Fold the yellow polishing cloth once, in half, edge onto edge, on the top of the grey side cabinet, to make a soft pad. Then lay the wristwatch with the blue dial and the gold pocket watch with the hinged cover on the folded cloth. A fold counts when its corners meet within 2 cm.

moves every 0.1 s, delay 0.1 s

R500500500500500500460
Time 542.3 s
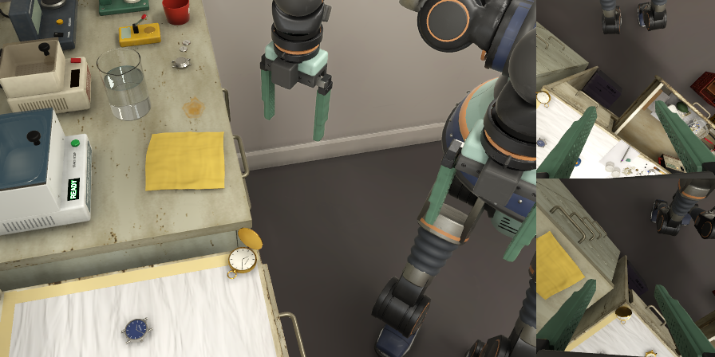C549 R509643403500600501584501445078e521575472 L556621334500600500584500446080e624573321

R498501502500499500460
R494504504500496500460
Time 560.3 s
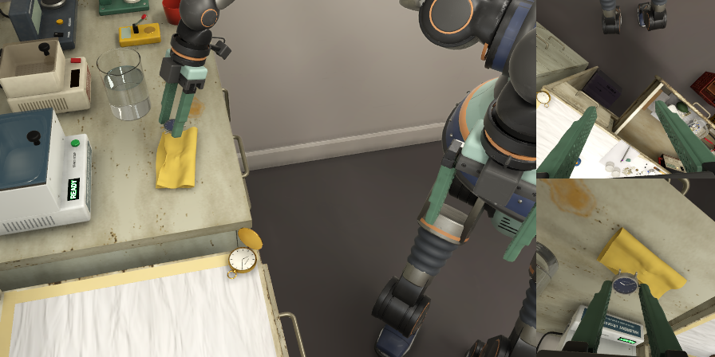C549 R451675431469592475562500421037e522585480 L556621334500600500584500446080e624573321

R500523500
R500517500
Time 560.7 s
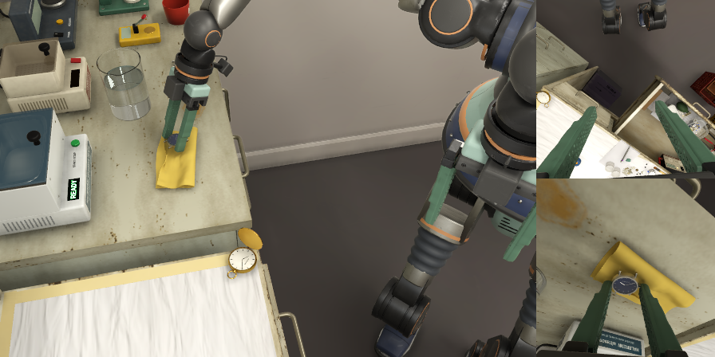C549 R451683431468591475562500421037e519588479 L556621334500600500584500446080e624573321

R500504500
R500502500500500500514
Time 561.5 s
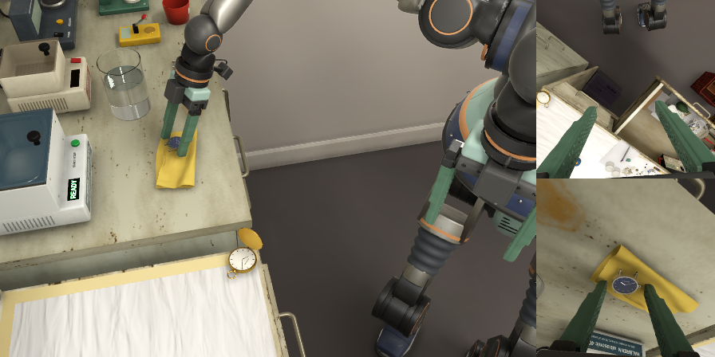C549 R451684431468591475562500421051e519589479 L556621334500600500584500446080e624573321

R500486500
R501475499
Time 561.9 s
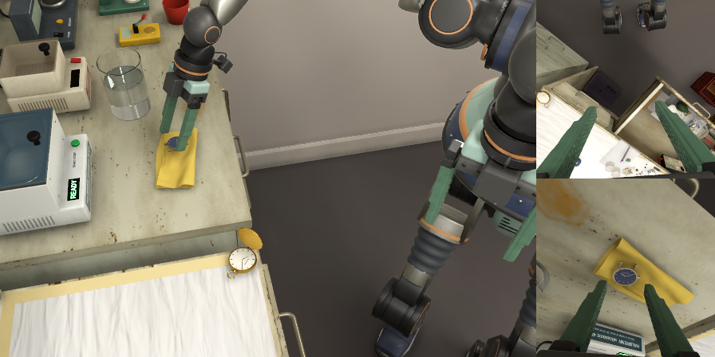C549 R451676431468591475562500421051e522585480 L556621334500600500584500446080e624573321

R511467479502497497500
R518478467504495496500
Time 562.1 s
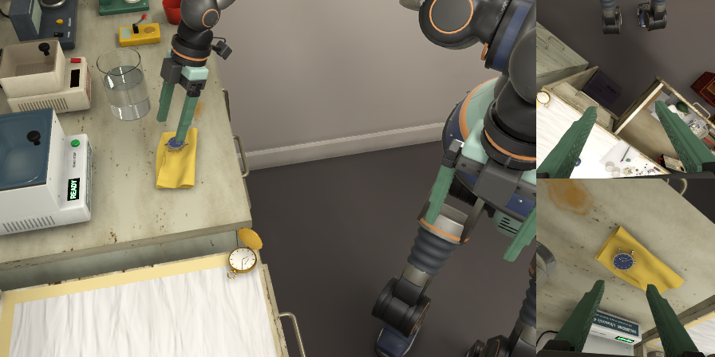C549 R453668428470592475563500423066e524582480 L556621334500600500584500446080e624573321

R523489458505494494500e487498486
R525496454506493493500e480506482
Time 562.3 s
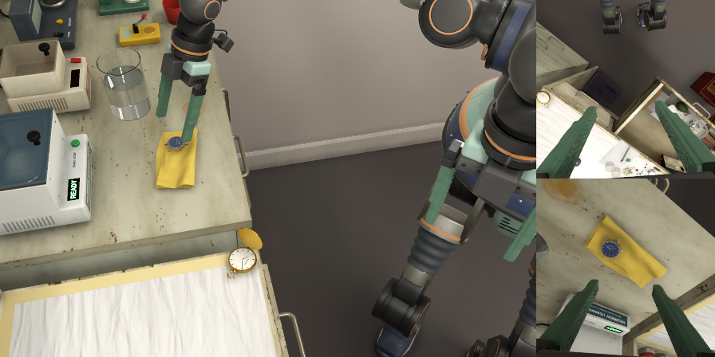C549 R457664420474594477567500425074e521582477 L556621334500600500584500446080e624573321

R525498455507492492500e477515482
R522499461506492493500
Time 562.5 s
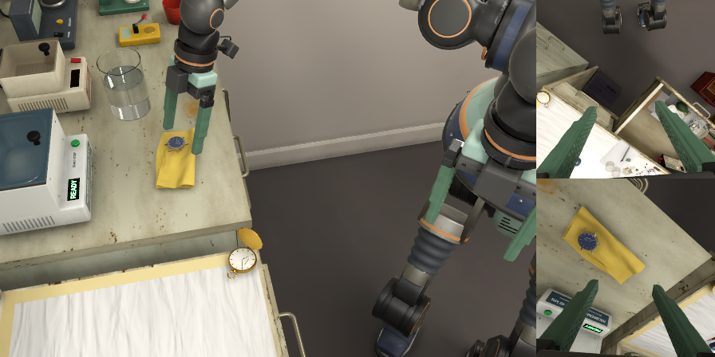C549 R464663408482597483572501430074e516585473 L556621334500600500584500446080e624573321

R518500468504494495500
R517500471503495496500e481534487
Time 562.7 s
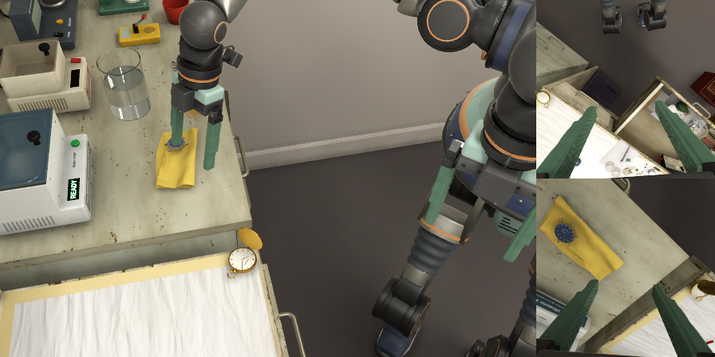C549 R467663402486598485574500433074e512590470 L556621334500600500584500446080e624573321

R514500475503496497500e484531487
R510500480502498498500e489510485
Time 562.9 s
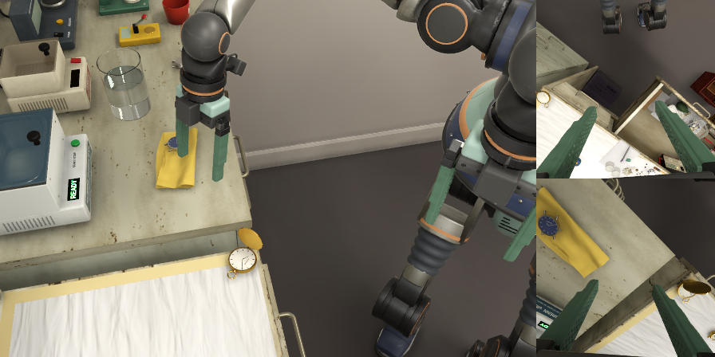C549 R471663396489599487577500436074e508597467 L556621334500600500584500446080e625574321

R509499482502498498500e494486483
R509499481502497498500e495477479
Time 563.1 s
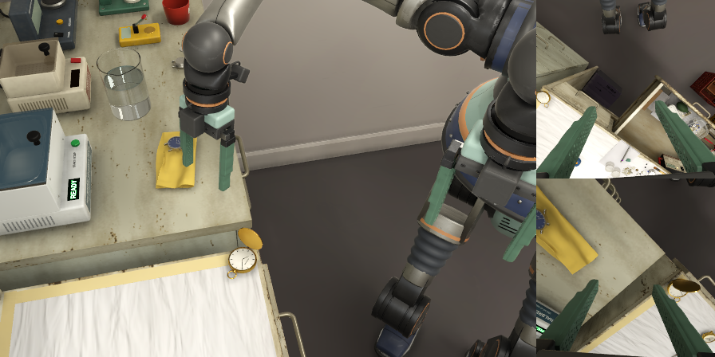C549 R473663392491599489578500437074e506594463 L556621334500600500584500446080e624573321

R510500480502497498500
R514500471503496498500
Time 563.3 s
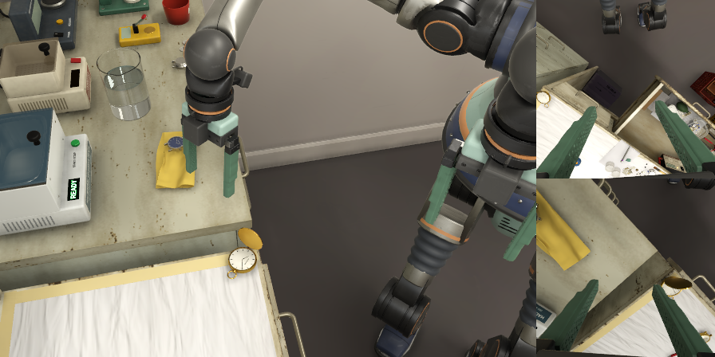C549 R475663388492599491579501439074e505589458 L556621334500600500584500446080e624573320

R520501460504495497500
R523502457504494496500
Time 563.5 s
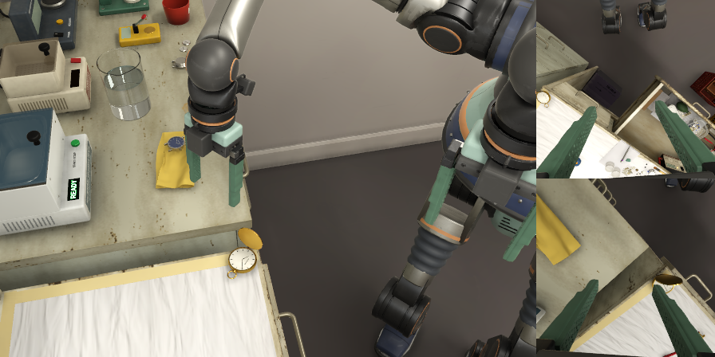C549 R479663381494600494581501441074e504582447 L556621334500600500584500446080e624573320

R521503460504495496500
R516502471503497497500
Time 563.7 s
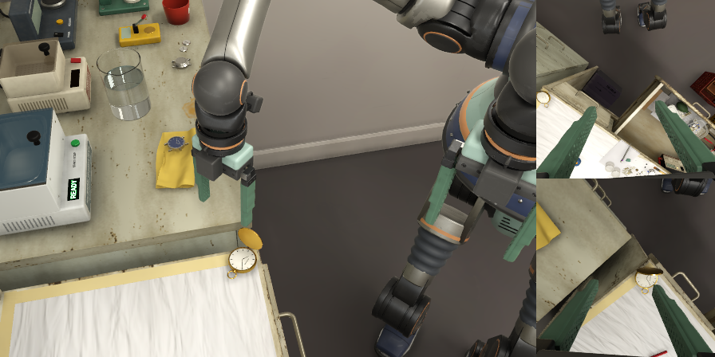C549 R484664372498600498583501445074e504579436 L556621334500600500584500446080e624573320

R511501481501498498500
R505500491500499499500
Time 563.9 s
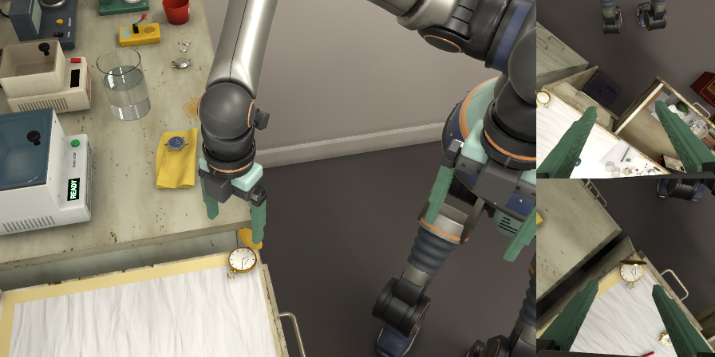C549 R488664366500600500585500447074e504578430 L556621334500600500584500446080e624573320

R501500498500499500500
hold
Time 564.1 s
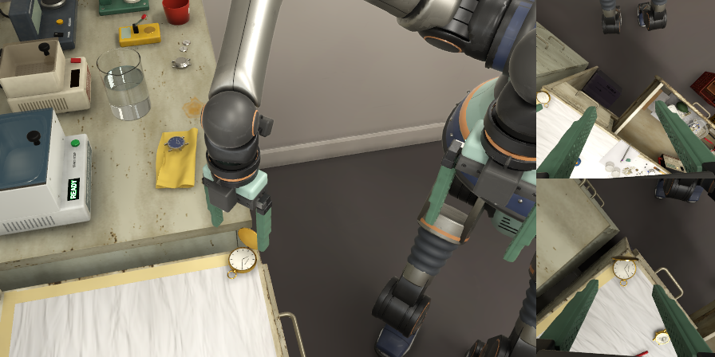C549 R488665365500600500585500447074e504578429 L556621334500600500584500446080e624573320

hold
hold
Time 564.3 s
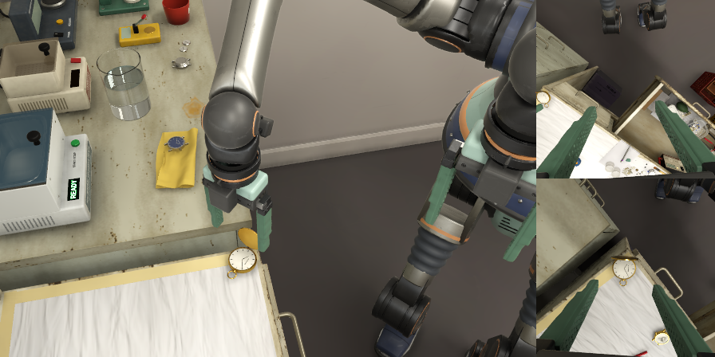C549 R488665365500600500585500448074e504578430 L556621334500600500584500446080e624573320

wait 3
R499500501
hold
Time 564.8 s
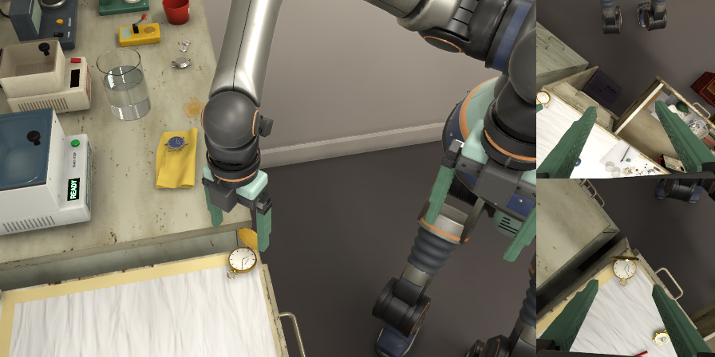C549 R488665365500600500585500448074e504578430 L556621334500600500584500446080e625573320

hold
hold
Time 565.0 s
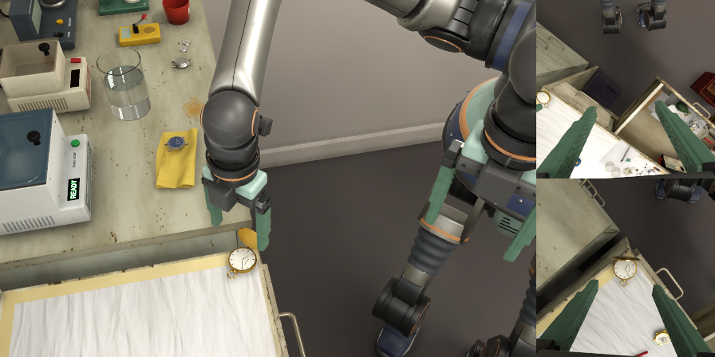C549 R488665365500600500585500448074e504578430 L556621334500600500584500446080e625573320

R500507500
R500515501
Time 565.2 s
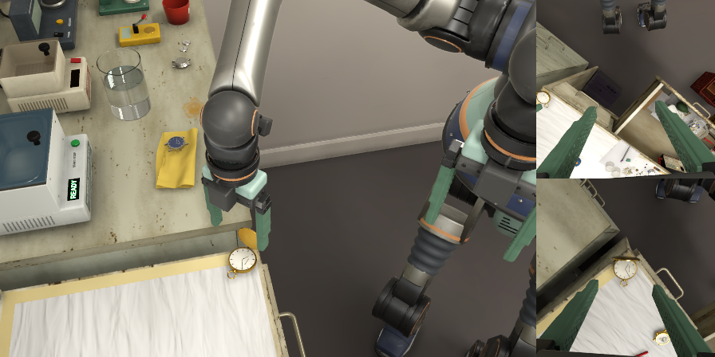C549 R488666365500600500585500448074e504579430 L556621334500600500584500446080e624573320

R500527503
R500534504
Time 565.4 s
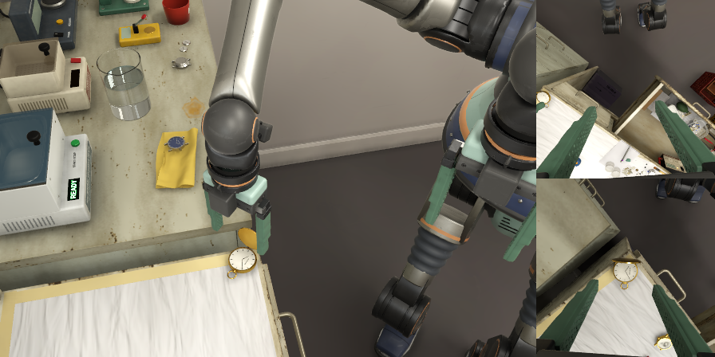C549 R488671366500600500585500448074e503581429 L556621334500600500584500446080e624573320

R500530504
R500519502
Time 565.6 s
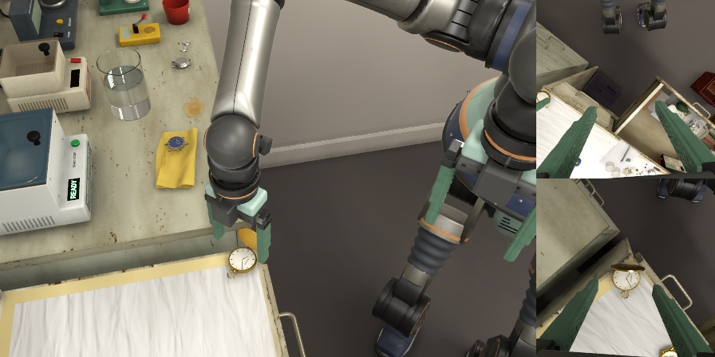C549 R488679367500600500585500448074e502583428 L556621334500600500584500446080e624573320

R500509501
hold
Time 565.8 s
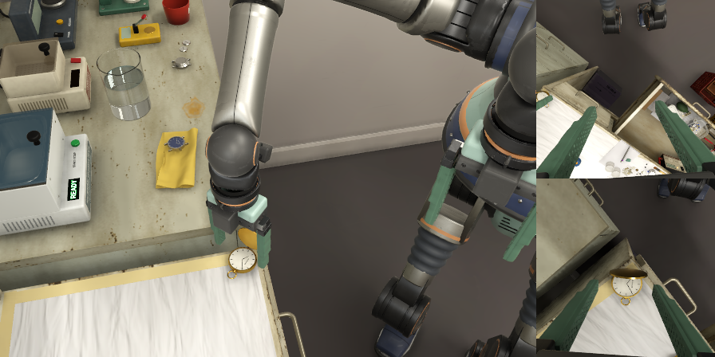C549 R488680367500600500585500448074e502584427 L556621334500600500584500446080e624573320

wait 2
R500500499
hold
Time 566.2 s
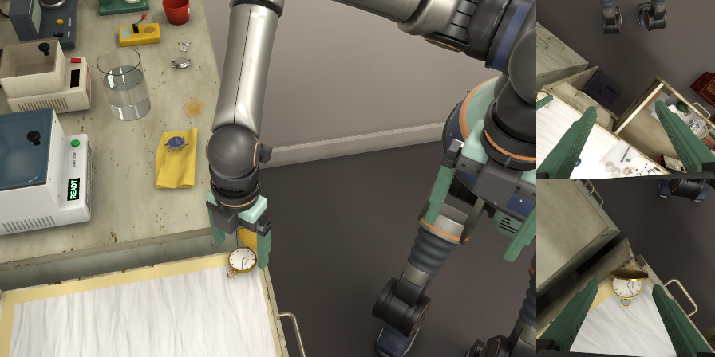C549 R488680367500600500585500448074e502584427 L556621334500600500584500446080e624573320

R500503499
R500507499
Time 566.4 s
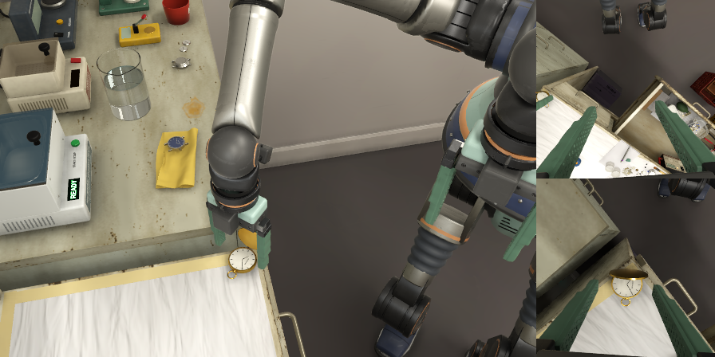C549 R488681367500600500585500448074e502584427 L556621334500600500584500446080e624573320

R500510499
R499511499
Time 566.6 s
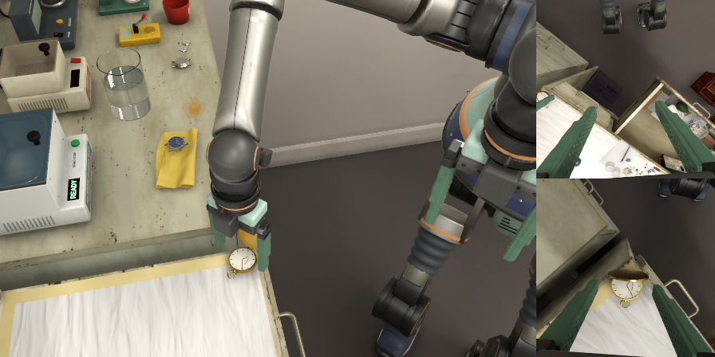C549 R488683367500600500585500448074e502585426 L556621334500600500584500446080e624573320

R499510499
R500507499
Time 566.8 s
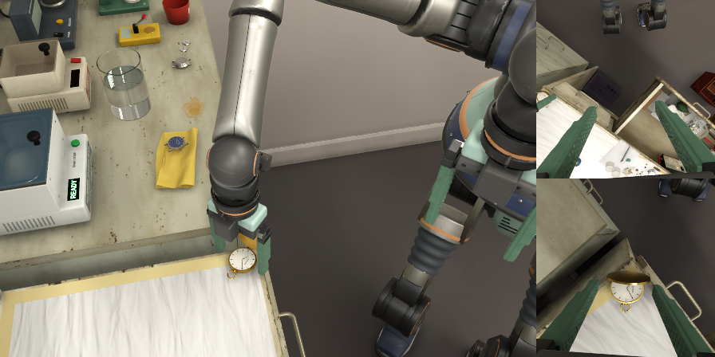C549 R488685366500600500585500448074e501586425 L556621334500600500584500446080e624573320

R500504500
R500502500
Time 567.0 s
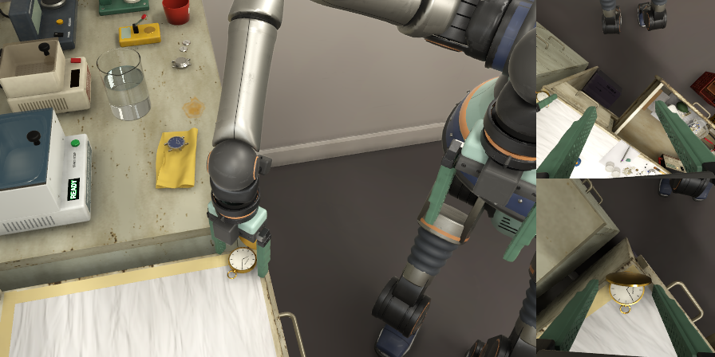C549 R488686366500600500585500448074e501586424 L556621334500600500584500446080e624573320

hold
R500502500500500500460
R500502500500500500460
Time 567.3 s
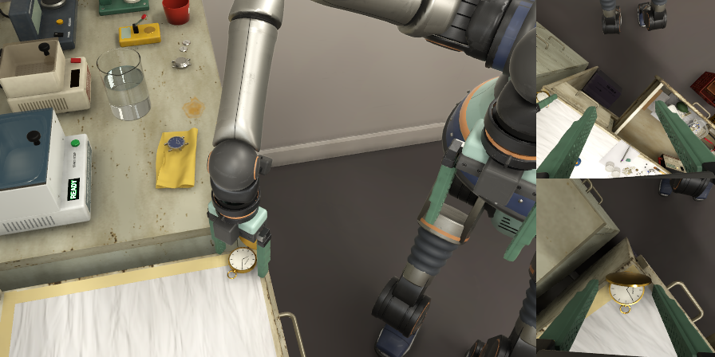C549 R488686366500600500585500448074e501586424 L556621334500600500584500446080e624573320

R500502500500500500460
R500502500500500500460
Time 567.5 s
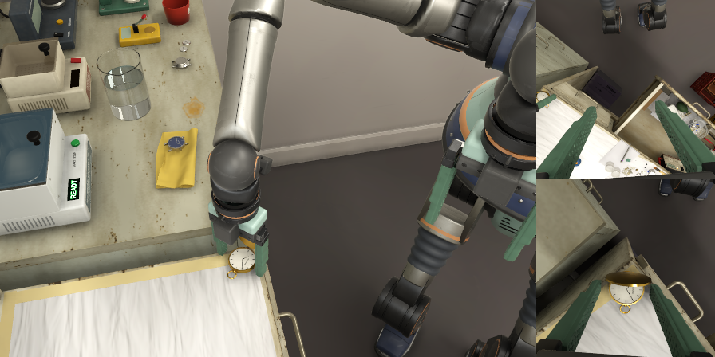C549 R488686366500600500585500448057e501586424 L556621334500600500584500446080e624573320

R500502501500500500460
R499502501500500500490
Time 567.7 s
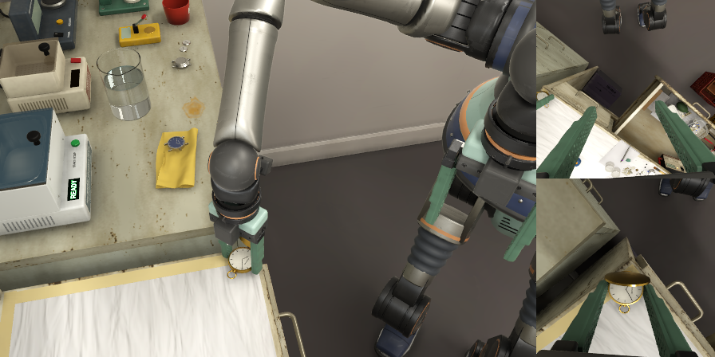C549 R488686366500600500585500448047e501586424 L556621334500600500584500446080e624573320

R499502501500500500490
R499502501500500500490
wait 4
R499495501
R499487501
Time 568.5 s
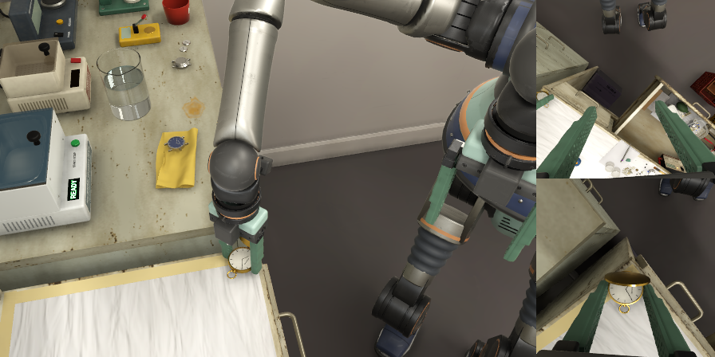C549 R488686366500600500585500448047e501586425 L556621334500600500584500446080e624573320

R500473501
R498463505
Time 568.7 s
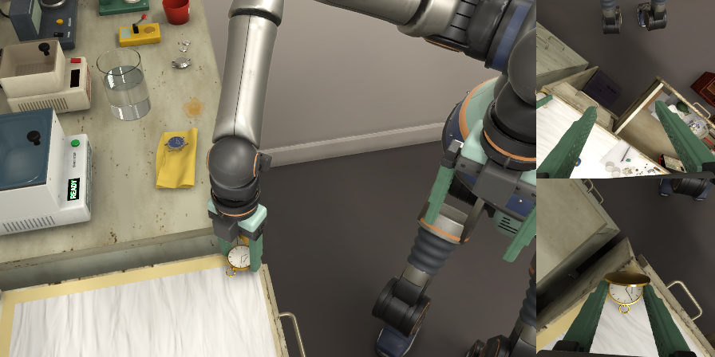C549 R488682366500600500585500448047e502584427 L556621334500600500584500446080e624573320

R489466518
R479474531
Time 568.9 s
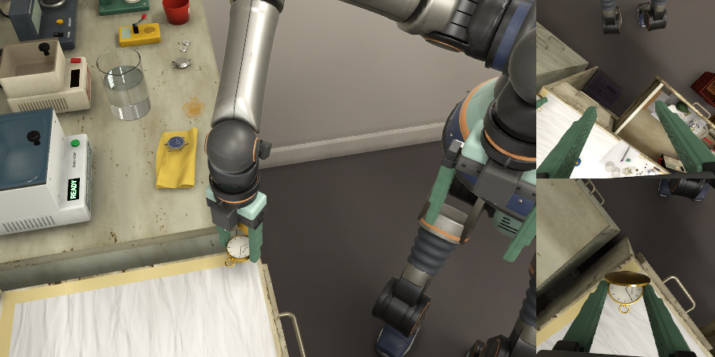C549 R487674368500600500585500448047e503582433 L556621334500600500584500446080e624573320

R473486540
R470494544
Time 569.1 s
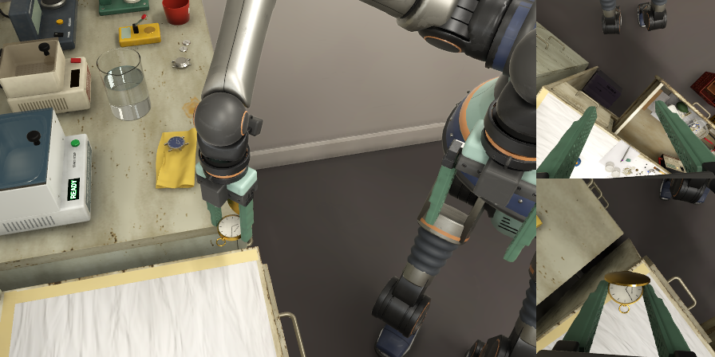C549 R481669376500600499585500448047e503584442 L556621334500600500584500446080e624573320

R469498545
R469500545
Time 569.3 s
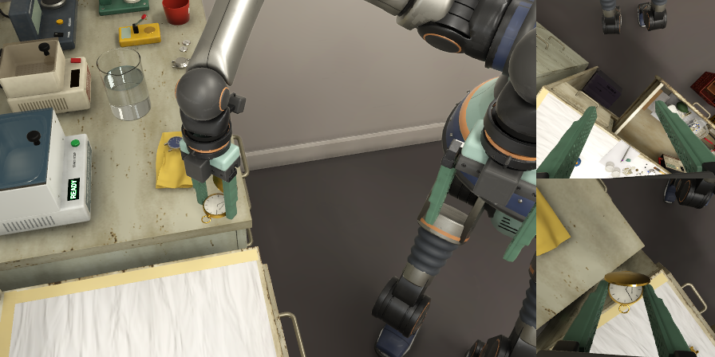C549 R475668385500600499585500448047e503587450 L556621334500600500584500446080e625573320

R468502546501501500500
R469503546
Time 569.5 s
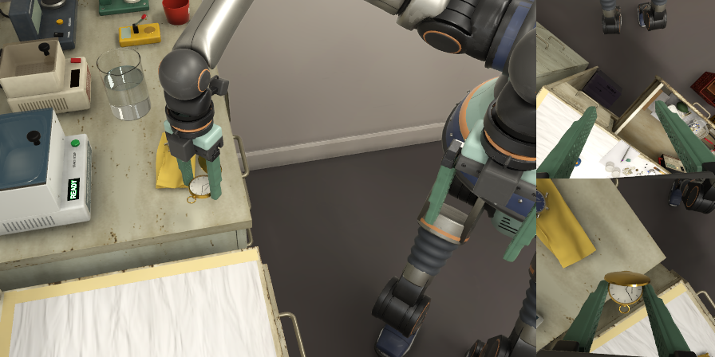C549 R467668395500600499585500448047e504592456 L556621334500600500584500446080e625573320

R471504543501500500500
R475504538
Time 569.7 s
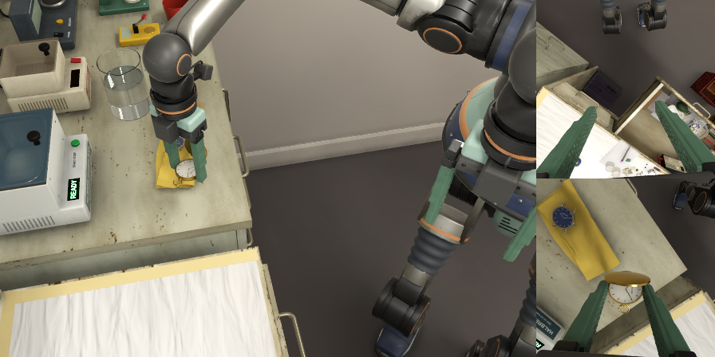C549 R461669405500600499585499447047e505597461 L556621334500600500584500446080e625573320

R481503528
R489502516
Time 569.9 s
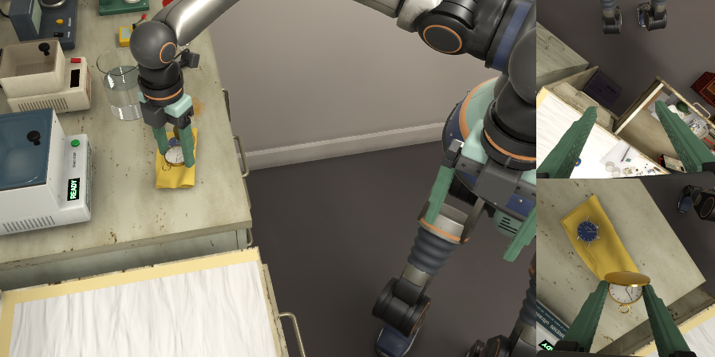C549 R455669413500600499585499447047e505601463 L556621334500600500584500446080e625573320

R495501508
hold
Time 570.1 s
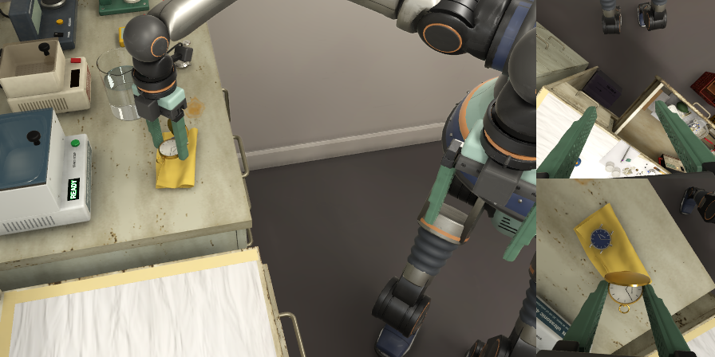C549 R453670415500600500585500447047e505602464 L556621334500600500584500446080e625573320

hold
hold
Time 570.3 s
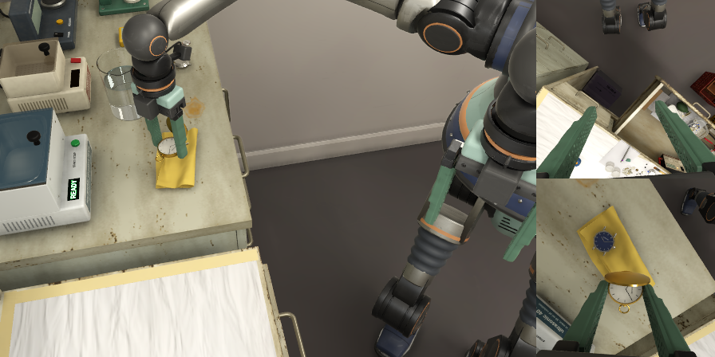C549 R453670416500600500585500447047e505601464 L556621334500600500584500446080e624573320

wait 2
R500499499
hold
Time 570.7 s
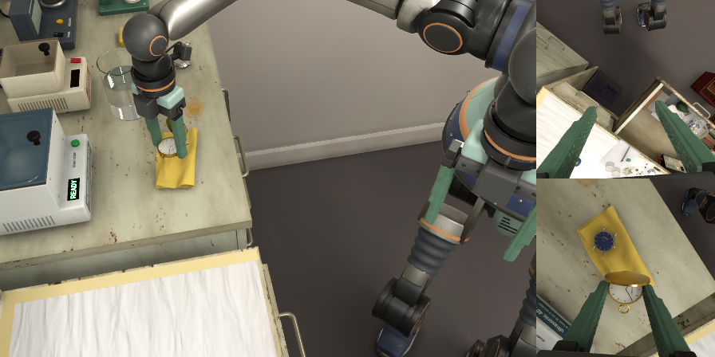C549 R453670415500600500585500447047e505601464 L556621334500600500584500446080e624573320

R500499499
hold
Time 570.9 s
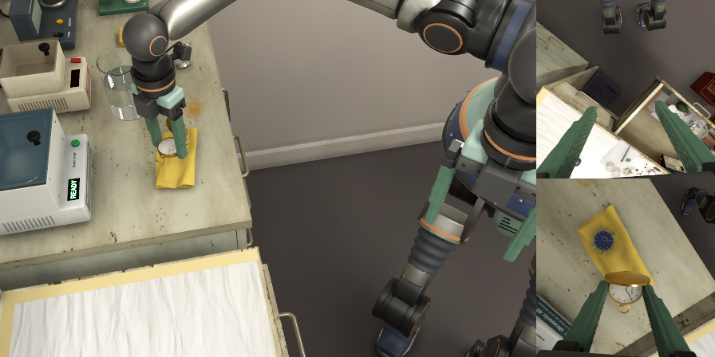C549 R453670415500600500585500447047e505601464 L556621334500600500584500446080e624573320

hold
R500504500
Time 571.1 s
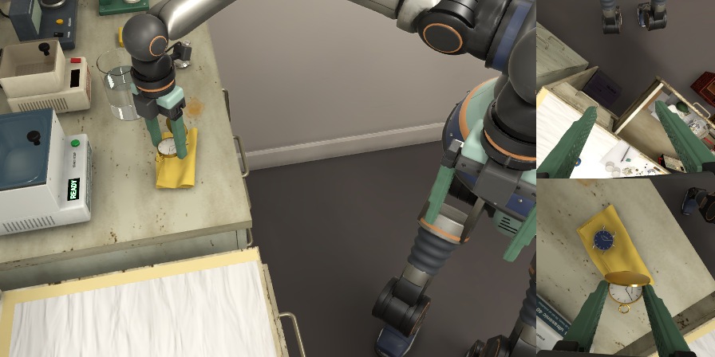C549 R453670415500600500585500447047e505601464 L556621334500600500584500446080e624573320

R500510500
R500518500
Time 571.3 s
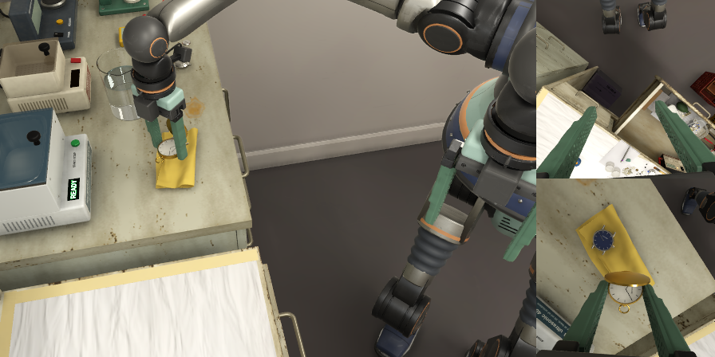C549 R453672415500600500585500447047e505601463 L556621334500600500584500446080e624573320

R500524500
R499524500
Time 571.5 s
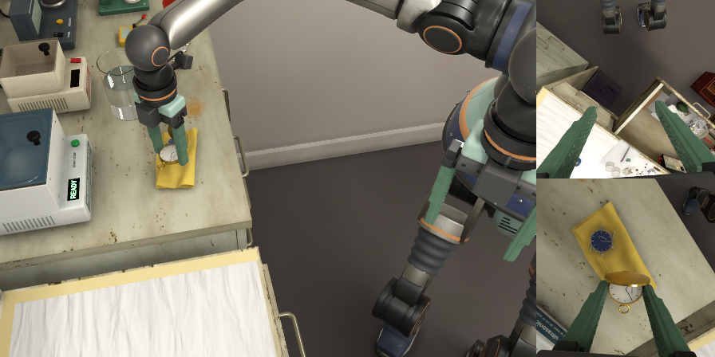C549 R453677415500600500585500447047e505601462 L556621334500600500584500446080e624573320

R499521500
R500515500
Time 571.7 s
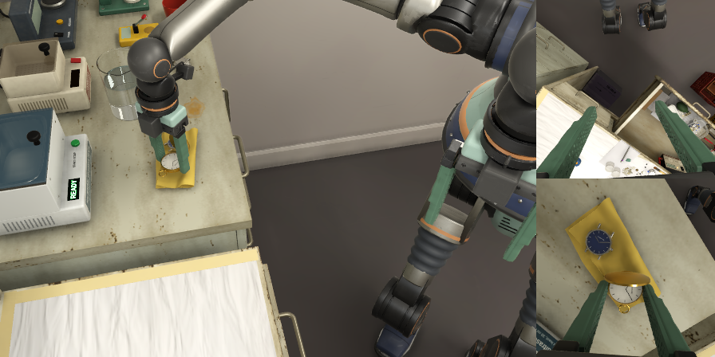C549 R453682415500600500585500447047e504601461 L556621334500600500584500446080e624573320

R500509500
R500505500
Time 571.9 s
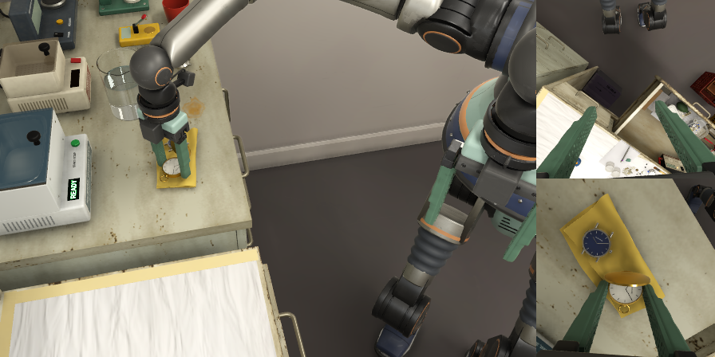C549 R453685415500600500585500447047e504601460 L556621334500600500584500446080e624573320

R499503500500500500511
hold
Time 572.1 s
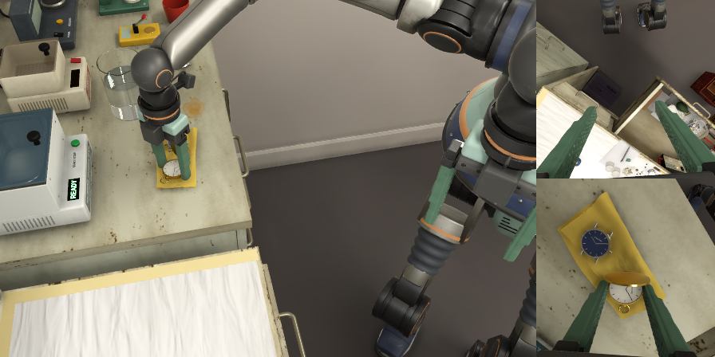C549 R453685415500600500585500447055e504601460 L556621334500600500584500446080e624573320

hold
hold
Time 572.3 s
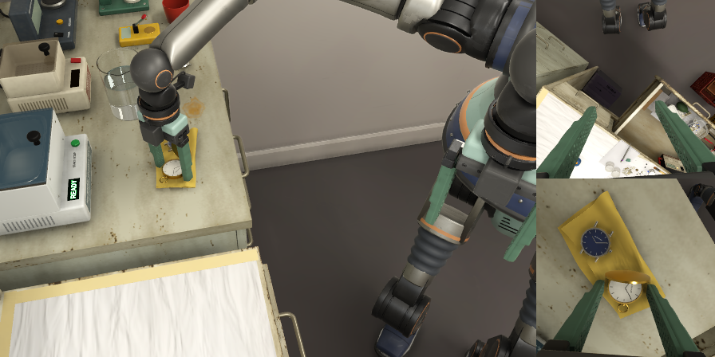C549 R453685415500600500585500447058e504601460 L556621334500600500584500446080e624573320

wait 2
R501495500
R501487500
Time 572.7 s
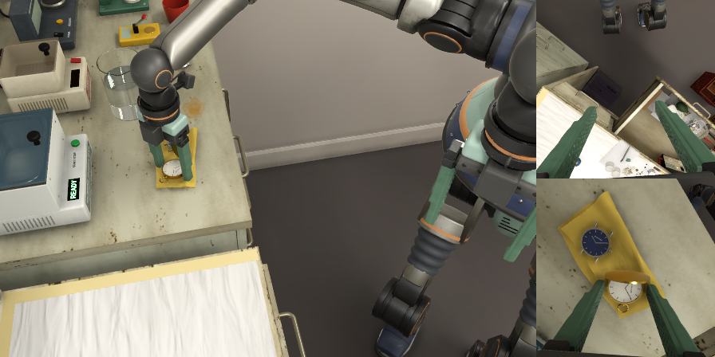C549 R453685415500600500585500447058e504601460 L556621334500600500584500446080e624573320

R500474500
R501464500500500500522
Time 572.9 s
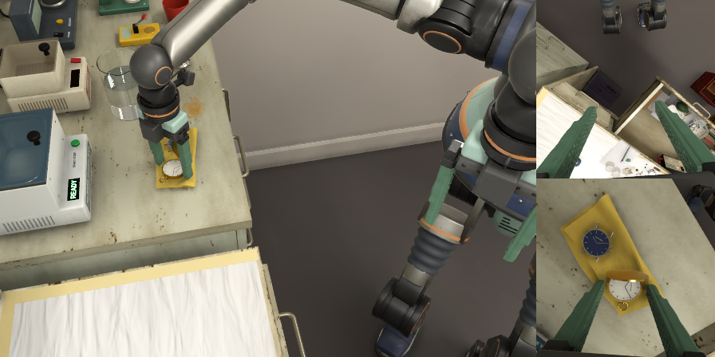C549 R453681415500600500585500447058e504601462 L556621334500600500584500446080e624573320

R507459500
R513462502500500499500
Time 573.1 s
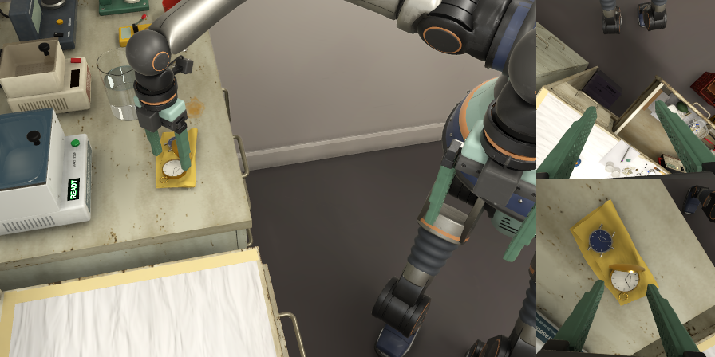C549 R454672415500600500585500447066e506603465 L556621334500600500584500446080e624573320

R516473502
R518483502
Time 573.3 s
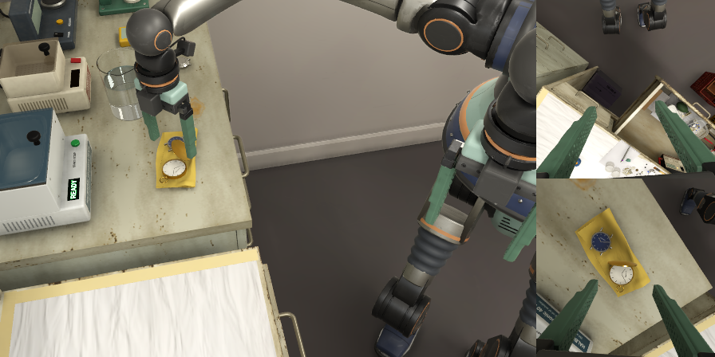C549 R456664416500600500585500447080e507613467 L556621334500600500584500446080e624573320

R519489503501500499500
R518489504e504512504
